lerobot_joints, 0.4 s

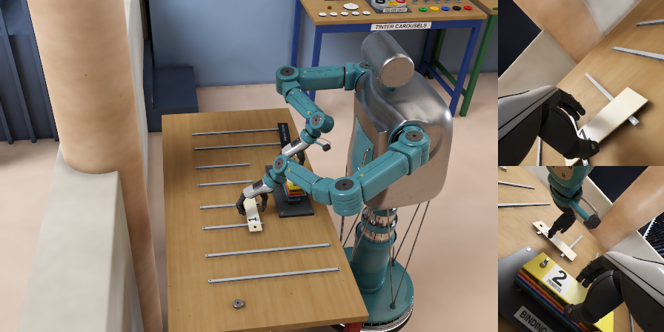R joints 93 15 -97 125 47 -99 109, 400 -5 98, 0 -1 -100, 100 1 0, 44, tips 15 17 124, 21 76 125, 4 76 125. L joints 88 34 -98 101 42 -67 79, 562 132 42, 0 0 -100, -100 0 0, 51, tips 15 -14 124, 21 -80 125, 4 -80 125. Torso joints 297. Base. Camera 822 1532 1333, -13 -78 -61, -99 15 2
{"right_j1.pos": 93.1, "right_j2.pos": 14.6, "right_j3.pos": -97.2, "right_j4.pos": 124.5, "right_j5.pos": 46.9, "right_j6.pos": -98.7, "right_j7.pos": 108.5, "right_grip.pos": 46, "right_thumb_x.pos": 15.2, "right_thumb_y.pos": 16.9, "right_thumb_z.pos": 124.5, "right_index_x.pos": 21.3, "right_index_y.pos": 76.0, "right_index_z.pos": 125.2, "right_middle_x.pos": 3.9, "right_middle_y.pos": 76.1, "right_middle_z.pos": 125.3, "left_j1.pos": 88.2, "left_j2.pos": 34.5, "left_j3.pos": -98.1, "left_j4.pos": 100.6, "left_j5.pos": 42.4, "left_j6.pos": -67.3, "left_j7.pos": 78.9, "left_grip.pos": 53, "left_thumb_x.pos": 14.7, "left_thumb_y.pos": -13.7, "left_thumb_z.pos": 124.3, "left_index_x.pos": 21.5, "left_index_y.pos": -79.6, "left_index_z.pos": 125.4, "left_middle_x.pos": 4.5, "left_middle_y.pos": -80.0, "left_middle_z.pos": 125.4, "t1.pos": 297.2, "forward.pos": 0.0, "left.pos": 0.0, "turn_left.pos": 0.0}

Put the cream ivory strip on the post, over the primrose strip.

{"right_j1.pos": 95.8, "right_j2.pos": 29.4, "right_j3.pos": -94.5, "right_j4.pos": 136.2, "right_j5.pos": 49.7, "right_j6.pos": -98.9, "right_j7.pos": 105.7, "right_grip.pos": 53, "right_thumb_x.pos": 15.2, "right_thumb_y.pos": 13.9, "right_thumb_z.pos": 124.5, "right_index_x.pos": 21.3, "right_index_y.pos": 78.9, "right_index_z.pos": 125.2, "right_middle_x.pos": 3.8, "right_middle_y.pos": 79.5, "right_middle_z.pos": 125.3, "left_j1.pos": 88.0, "left_j2.pos": 32.0, "left_j3.pos": -97.9, "left_j4.pos": 99.6, "left_j5.pos": 42.1, "left_j6.pos": -68.4, "left_j7.pos": 80.0, "left_grip.pos": 53, "left_thumb_x.pos": 14.8, "left_thumb_y.pos": -13.8, "left_thumb_z.pos": 124.3, "left_index_x.pos": 21.4, "left_index_y.pos": -79.8, "left_index_z.pos": 125.4, "left_middle_x.pos": 4.5, "left_middle_y.pos": -80.1, "left_middle_z.pos": 125.4, "t1.pos": 297.4, "forward.pos": -0.1, "left.pos": 0.0, "turn_left.pos": 0.0}
